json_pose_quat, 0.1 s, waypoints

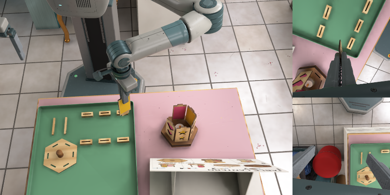R 494 -168 1149, 0 0 -100, 0 100 0, 128. L 554 279 1010, 0 -1 -100, -76 -65 0, 3. Base. Camera 1227 446 2055, -55 -7 -83, -11 99 -1
{"right": {"position": [0.494, -0.168, 1.149], "rotation": [0.001, 0.000, -1.000, 0.000], "gripper": 0.128}, "left": {"position": [0.554, 0.279, 1.010], "rotation": [0.003, 0.908, -0.419, 0.002], "gripper": 0.003}, "base": [0.000, 0.000, 0.000]}

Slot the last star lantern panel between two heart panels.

{"right": {"position": [0.495, -0.168, 1.148]}, "left": {"position": [0.558, 0.359, 1.004], "rotation": [-0.001, 0.962, -0.272, 0.000], "gripper": 0.000}, "base": [-0.001, 0.000, 0.000]}
